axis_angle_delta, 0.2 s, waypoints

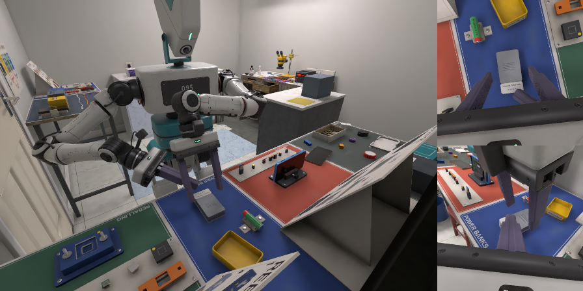R 471 -119 59, 54 74 -41, 81 -59 0, 0. L 515 -101 57, 35 2 -94, 4 -100 -1, 82. Base. Camera 939 -284 457, -78 41 -48, 48 88 -1

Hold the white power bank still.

right position: 0.0 0.0 0.0
left position: 0.0 0.0 -0.3; rotation: -0.87 -0.11 -0.49 0.5
base: -0.1 0.0 0.0
